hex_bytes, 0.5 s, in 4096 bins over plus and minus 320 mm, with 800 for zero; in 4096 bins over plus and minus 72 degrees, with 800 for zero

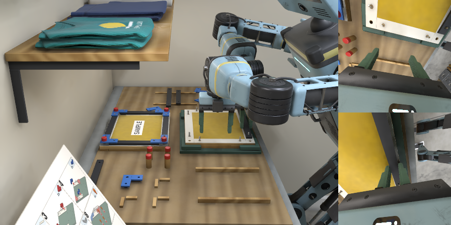R 279 587 1270, 0 100 1, 100 0 -2, 21. L 148 534 1125, 0 100 0, 100 0 -3, 80. Base. Camera 655, 0 39 92, 100 1 0

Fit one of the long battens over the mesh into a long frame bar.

8068007877FC7B6801FFF80080080080080080045D800800800
